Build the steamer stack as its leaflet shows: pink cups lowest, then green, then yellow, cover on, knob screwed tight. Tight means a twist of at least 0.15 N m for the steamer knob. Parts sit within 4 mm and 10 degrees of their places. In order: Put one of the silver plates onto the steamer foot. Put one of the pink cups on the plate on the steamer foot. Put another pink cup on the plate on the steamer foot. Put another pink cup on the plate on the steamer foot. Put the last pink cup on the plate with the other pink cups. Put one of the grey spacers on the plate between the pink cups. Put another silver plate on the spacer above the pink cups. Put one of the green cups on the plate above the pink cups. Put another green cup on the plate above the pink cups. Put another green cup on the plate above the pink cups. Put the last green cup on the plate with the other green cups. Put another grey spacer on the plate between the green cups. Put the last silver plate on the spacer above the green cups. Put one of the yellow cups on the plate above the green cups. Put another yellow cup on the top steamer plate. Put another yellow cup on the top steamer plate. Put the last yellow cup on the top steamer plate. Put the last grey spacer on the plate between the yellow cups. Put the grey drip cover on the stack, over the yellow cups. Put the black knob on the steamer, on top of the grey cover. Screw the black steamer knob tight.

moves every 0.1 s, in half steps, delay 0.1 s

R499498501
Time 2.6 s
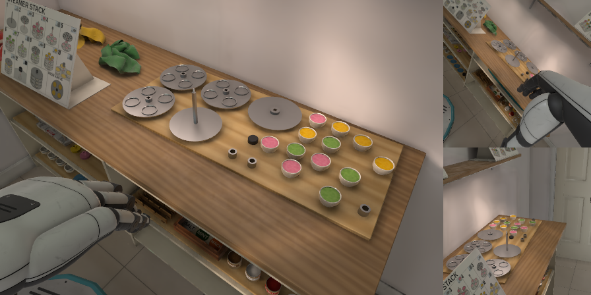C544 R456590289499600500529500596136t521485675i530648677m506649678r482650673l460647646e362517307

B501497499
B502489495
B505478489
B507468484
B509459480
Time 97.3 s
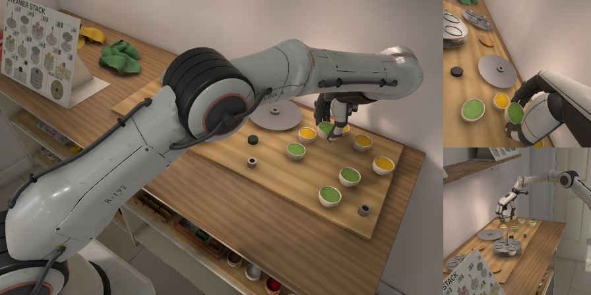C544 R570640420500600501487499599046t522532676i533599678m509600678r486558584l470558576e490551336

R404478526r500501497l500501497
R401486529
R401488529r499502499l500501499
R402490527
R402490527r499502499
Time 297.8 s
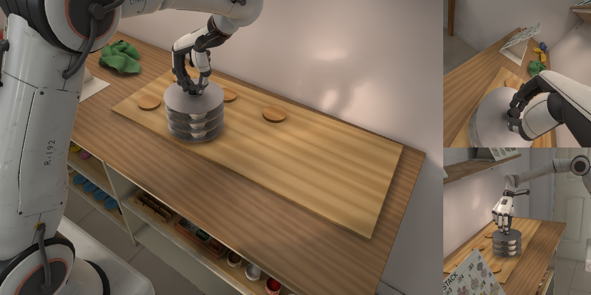C544 R479624440500600498424501565023t521545676i534588678m509589678r486557590l470556581e455529341

R499496497503578499500r500500496
R499496497504574497500r500501496l500501497
R499496497504570497500r500501496l500501497
R498496499504560497500
R499496497502550496500m500493498r499501496l500501497
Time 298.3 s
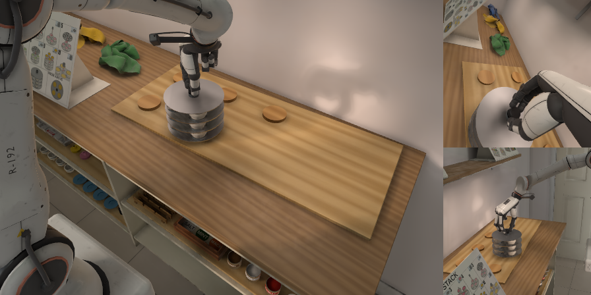C544 R478624440499600499488501599022t521544676i534587678m508588678r486558583l470558576e443519324

R499496497501542498500
R499498497501540498500
R499498497499538497500t501514496m500493497r500502498l500501498
R499496497499536497500
R501496498501536498500
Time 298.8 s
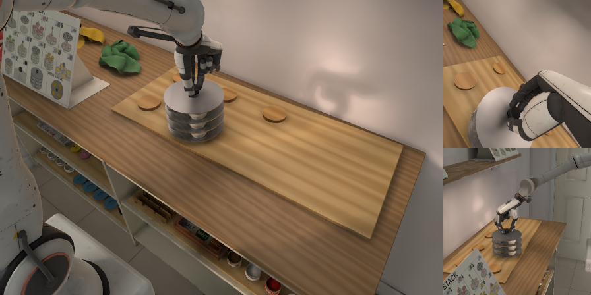C544 R478624440499600499523501597022t521544676i534587678m509589678r486560580l469560573e438518320

R501498498501536498500
R501496498499534497500
R501496498499536497500
R501496498501540498500
R502496496501542498500
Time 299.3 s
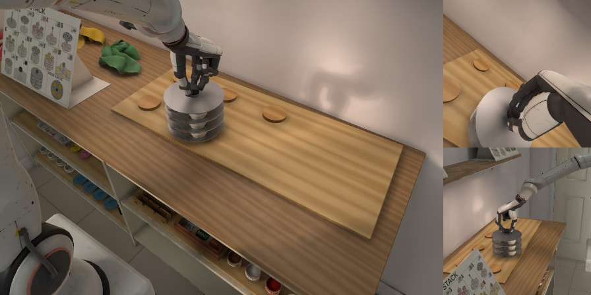C544 R478624440499600500558501581022t521544676i534587678m509589678r486560579l469560572e435517320

R502496496498542499500
R501496498498552499500
R501496498501568498500
R502496496501580498500
R502496496498582499500
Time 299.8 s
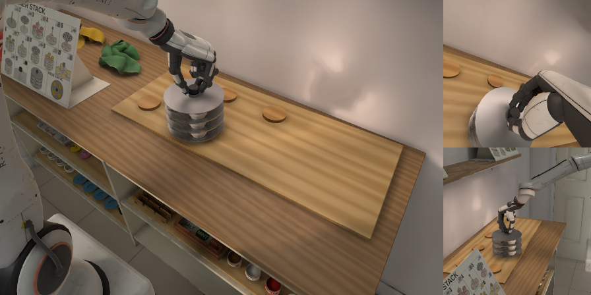C544 R478624440499600501593501536022t522544676i534588678m509588678r486560579l469560572e434519328

R501496498496584498500
R502496496498586499500
R502496496497584501500
R502496496496584503500
R502498496497584501500
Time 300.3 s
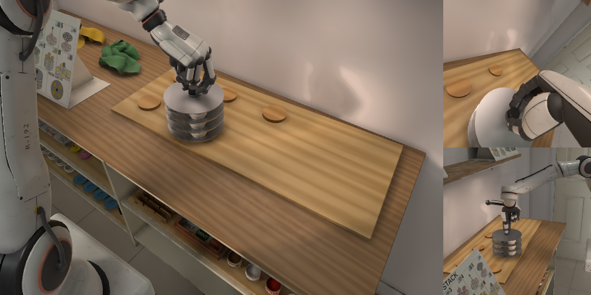C544 R478624440500600501594500465023t522544676i534587678m509588678r486560579l469560572e434528345

R502498496499584502500
R502498496498574504500
R502498496498562504500
R500498496498542504500
hold
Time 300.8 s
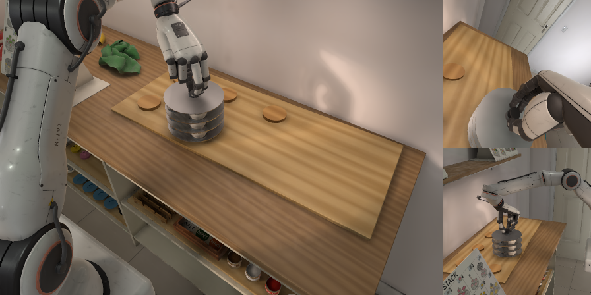C544 R479624440501600500547499412022t521544676i534587678m509588678r486560579l469560572e440546366

R500498496499502502500
hold
hold
R500496496501494503500t501508498i499496499m500497499
R500496496501488503500t500499500i500499500m500499500
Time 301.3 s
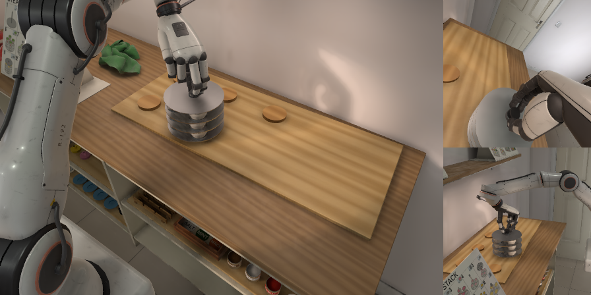C544 R479624440501600500546499411022t521544676i534587678m509588678r486560579l469560572e440546366

R500496496499480502500i500501500m500501500
R500498496499472502500t500499500i500502500m500502500
R500498496500456500500t499499500i500503500m500503500
R500496496500440500500t499498500i500503500m500503500
R500496496500426500500t500496500i500506500m500505500r500500504l501498504
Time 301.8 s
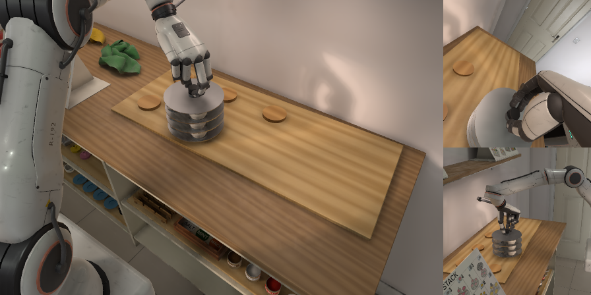C544 R479624440500600499570500429029t521540677i534590678m509591678r486560579l469560572e438540361

R499498497501414498500t500496500r500498505l500498504
R497498496503408499500t500498500i499503500r500498510l501497508
R498496495502406501500t500501500l500499505
R500496496502404501500l500500504
R500496496503404499500r500500503l500500502
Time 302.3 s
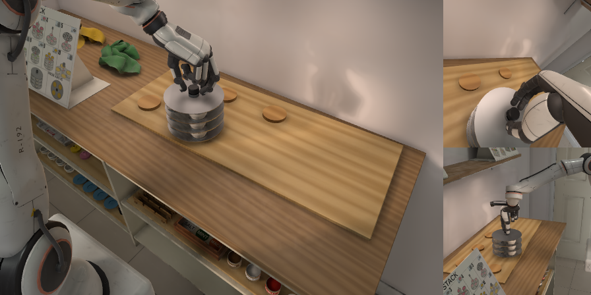C544 R478624440500600498600501504037t521537677i533595678m509595678r486558590l469557580e434525340

R498496495503410499500r500500503l501500502
R500496496502428501500l501500502
R500498496504440502500r500499502l501500502
R500500496504446502500l500499502
R502498496502450501500
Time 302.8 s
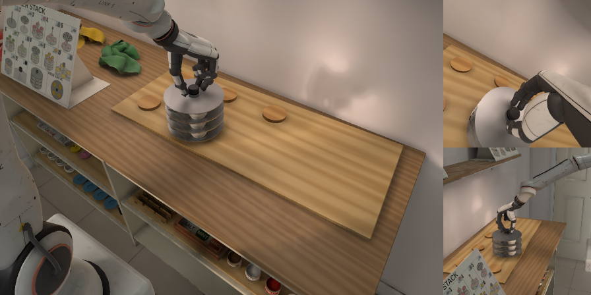C544 R478624440500600498572501570036t521538677i533595678m509595678r486557593l470557583e434518323

R504496497502458501500l500499501
R502498496504462502500
R502498496504464502500
R501498498502466501500
R501498498501466503500
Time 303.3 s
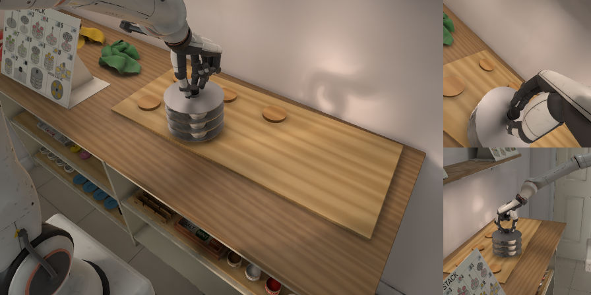C544 R478624440501600499537501593036t521538677i533595678m509595678r486557594l469555585e436517319

R501498498501464503500
R504498497501462503500
R504498497502462501500
R503498499502462501500
R501496498501464503500
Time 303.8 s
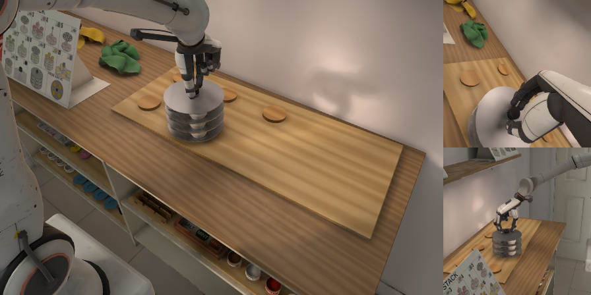C544 R478624440501600499506501600036t521538677i533595678m509595678r486557594l469555585e439518321

R501498498501460503500
R503498499501450503500
R503500499501442503500
R503498499501436503500
R503498499499426502500
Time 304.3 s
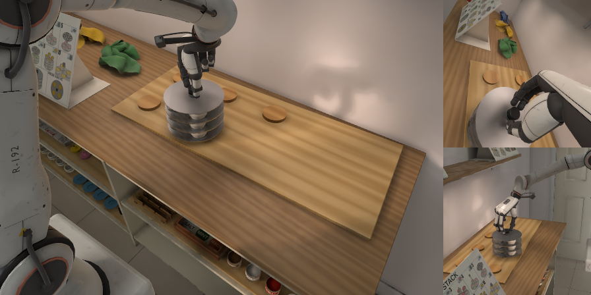C544 R479623440501600500454501589036t521538677i533595678m509595678r486557594l469555585e447522330

R501500498498414504500
R503500499498416504500
R503500499498428504500
R501500498498452504500
R501500498496480503500
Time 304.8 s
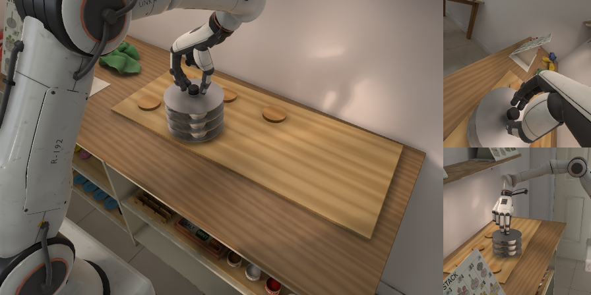C544 R479623440501600501409500542036t521538677i533595678m509595678r486557594l469555585e457532344

R501500498497496501500
hold
R499498497t500501500i500498500m500499500
R499498497500502500500t500505500i500494500m500495500
R499500497500506500500t500505500i500494500
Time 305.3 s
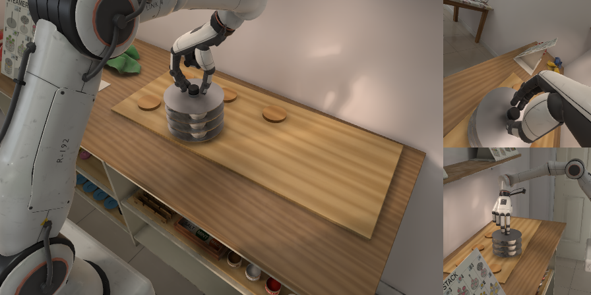C544 R479624440500600499408500539032t521539677i533592678m509594678r486557594l469555585e458534347

R498500499502510501500t500505500i500494500m500495500
R501498498502512501500t500505500i500494500m500495500
R501496498500516500500t500499500i500498500m500495500
R499498497500520500500t500504499i500496499m500498499
R499498497500532500500t501510497i499494497m500496497r500501497l501501497
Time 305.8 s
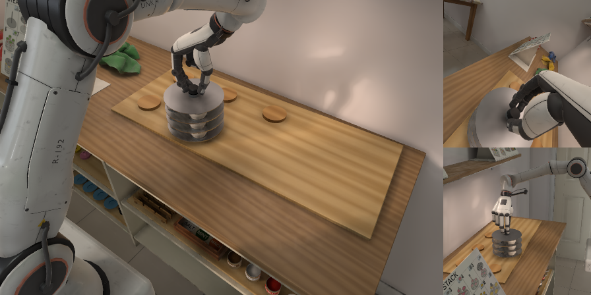C544 R478624440500600499414500551025t521542677i534587679m509588679r486557594l469555585e457532344

R502498496501548498500t502516496i499493498m500495497r500500496l501501496
R500496496503562499500t503517495i498493497m500494497r500500496
R499496497503576499500t503515496i498492498r500500496l501501496
R499496497503578499500r500500496
R499494497504572497500m499493498r500500496l501501497
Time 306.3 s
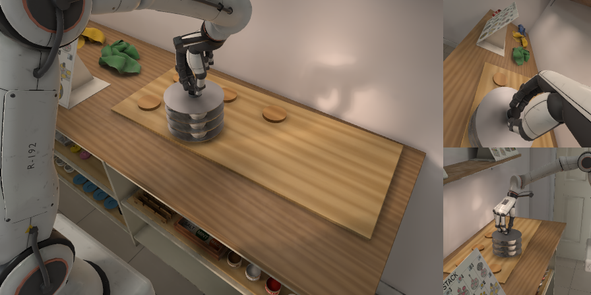C544 R478624440499600498458501591022t520544676i534587678m509589677r486557588l470557579e448522330

R498496499504566497500t504514496r500501496l500501497
R498496499502556496500
R499496497502546496500r499501496l500501497
R499496497501542498500
R499496497501540498500t505515496r499501497l500501497
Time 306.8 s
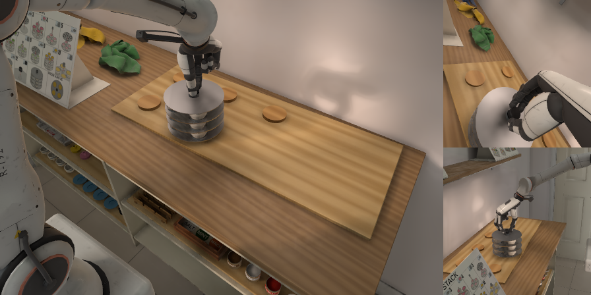C544 R478624440499600499509501600022t520544676i534587678m508588678r486558582l470559574e440518322

R499496497499538497500
R499496497499536497500r500502498
R499496497501536498500
R499496497501536498500
R499496497499536497500
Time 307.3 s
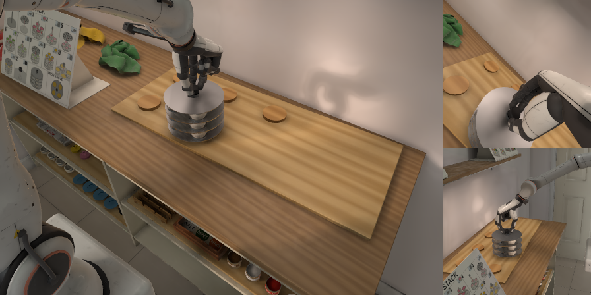C544 R478624440499600500542500591022t519544676i534587678m508589678r486560580l469559572e436517319

R501496498499538497500
R502496496499542497500t507514497i498491497r499501499
R502496496498544499500
R502496496498544499500
R502496496499538497500
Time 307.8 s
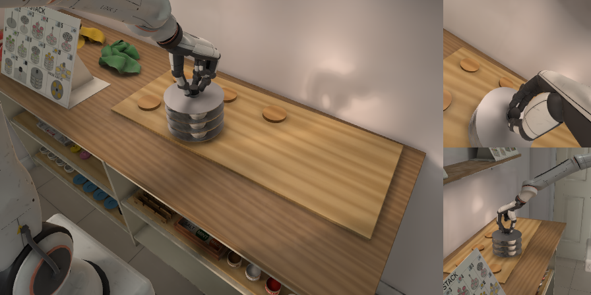C544 R478624440499600500573501568022t519544676i534586678m508589678r485560579l469559572e434518322

R502494496499532497500t508515496r500501500
R502494496500528500500
R502496496500528500500
R500498496500494500500
hold
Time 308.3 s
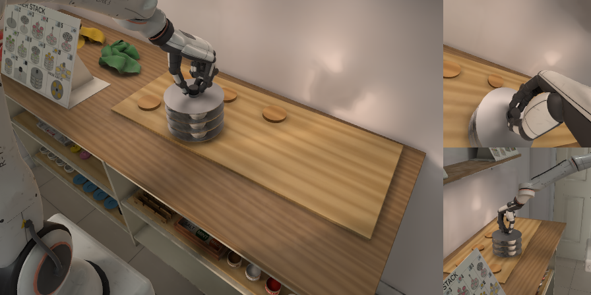C544 R478624440499600500583500555022t520544676i534586678m508589678r486561580l469559572e434518324

R503496495
hold
hold
Rt506519494i497489496m500490495
R503496495501504498500t507526492i497485495m500487494
R503496495499510497500t507526491
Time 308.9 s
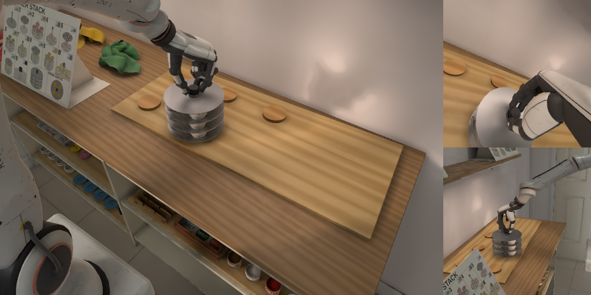C544 R478624440500600501582500557022t521545676i534586678m508588678r486561580l469559572e434518324

R503494495498518499500
R503494495500524500500
R503494495500530500500
R503494495500532500500
R503494495500526500500
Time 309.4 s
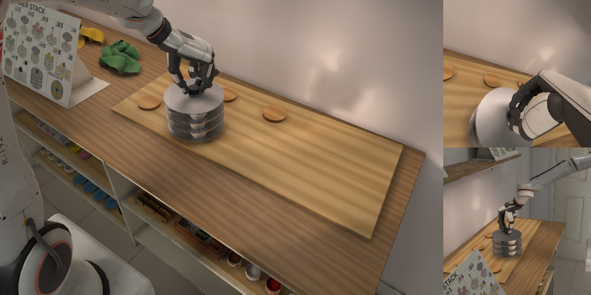C544 R478624440500600500593500537021t520545676i535586678m509589678r486561580l469559572e433520328

R503494495498516499500
R503494495498514499500t510526491
R502498496502498501500
hold
hold
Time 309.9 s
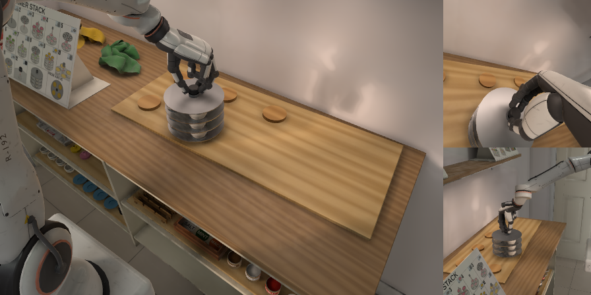C544 R478624440500600501594500533021t520545676i535586678m509589678r486561580l469559572e433520329

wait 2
Rt507519495i497489496m500491496
Rt502505499i499497499m500497499
Rt500499500i500501500m500501500
Rt500499500i500502500m500501500
Rt501499500i500502500m500502500
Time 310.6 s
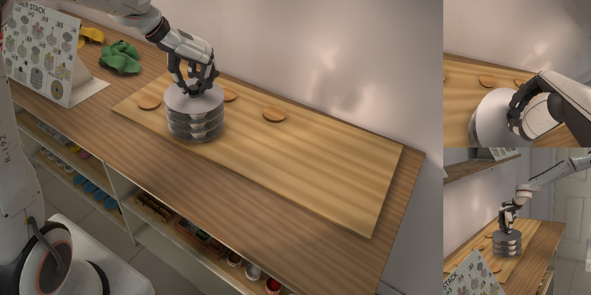C544 R478624440500600501594500533025t520543676i535587678m509590678r486561580l469559572e433520329

R499498497t501499500i500502500m500502500
Rt501494500i500508500m500506500r500499502l500499502
Rt501488500i499513500m500511500r500496505l500498505
Rt501484500i499516500m500515500r500497509l501496506
Rt500489500i499512500r500499506l501498507
Rt500495500r500500503
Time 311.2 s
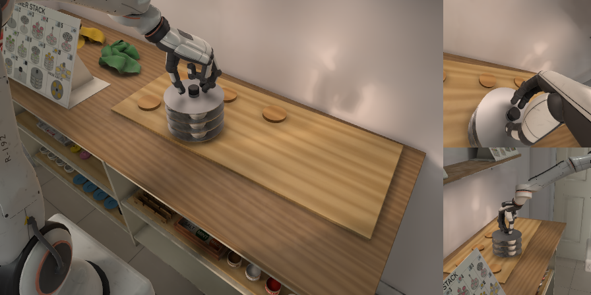C544 R478624440500600501595500532050t521530677i534602678m509602678r486557585l469557577e433520329

Rr500500503l500501504
Rl501500502
Rr500500503l501500502
R499494497r500500503l501499502
R500482496r500500503
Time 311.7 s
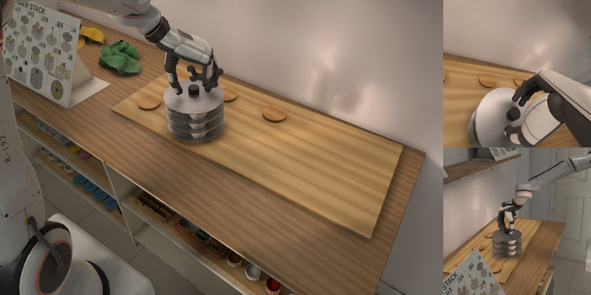C544 R478624440500600501595500532061t521525677i534608678m509608678r486557591l470556583e433520329

R500466496
R500450496
R496440491
R487438476
R477448462
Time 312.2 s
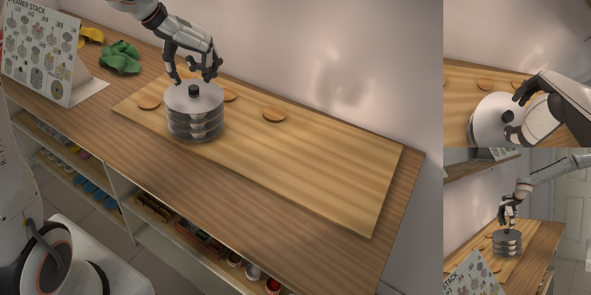C544 R477612439500600501595500533061t521525677i534608678m509608678r486557594l470555585e432518323

R472460453
R472474453
R477484462
R486490475
R494496486
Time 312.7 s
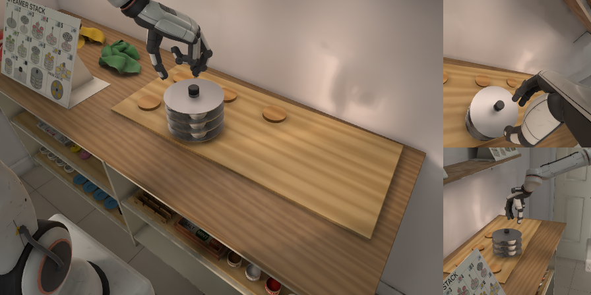C544 R471604429500600502595499533061t521525677i534608678m509608678r486557594l470555585e430515312

hold
hold
hold
hold
hold
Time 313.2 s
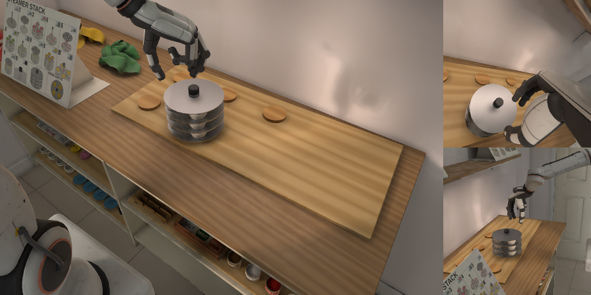C544 R470604428500600501595500533061t521525677i534608678m509608678r486557594l470555585e430515311

hold
hold
hold
hold
hold
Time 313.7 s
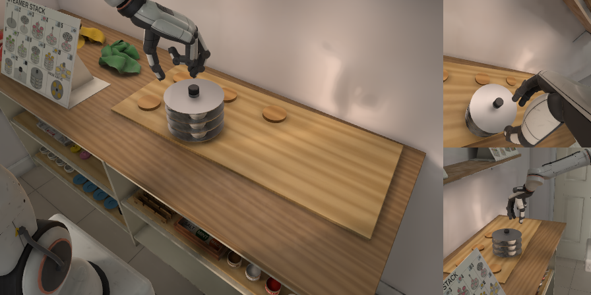C544 R470604428500600501595500533061t521525677i534608678m509608678r486557594l470555585e430515311

hold
hold
hold
hold
hold
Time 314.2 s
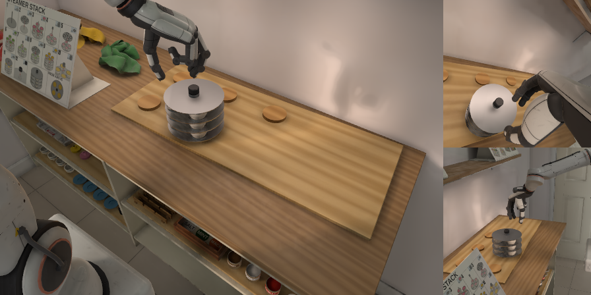C544 R470604428500600501595500533061t521525677i534608678m509608678r486557594l470555585e430515311

done
